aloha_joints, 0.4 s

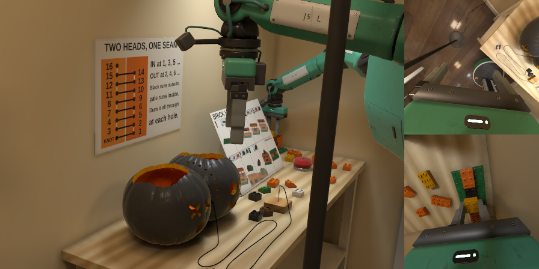R joints 46 95 -85 56 -64 60 80, 275 -905 855, -1 -2 -100, 82 -57 0, 30. L joints 118 63 -106 97 104 -98 33, 566 417 1164, 0 0 -100, 0 -100 0, 110. Torso joints 667. Base. Camera 636 1219 1345, -2 -97 -24, -100 1 5
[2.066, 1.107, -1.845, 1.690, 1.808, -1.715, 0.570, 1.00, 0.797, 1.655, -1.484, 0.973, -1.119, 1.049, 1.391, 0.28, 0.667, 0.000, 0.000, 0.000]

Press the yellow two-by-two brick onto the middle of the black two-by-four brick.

[2.066, 1.108, -1.845, 1.690, 1.808, -1.715, 0.570, 1.00, 0.777, 1.614, -1.514, 0.905, -1.031, 1.033, 1.322, 0.19, 0.667, 0.000, 0.000, 0.000]
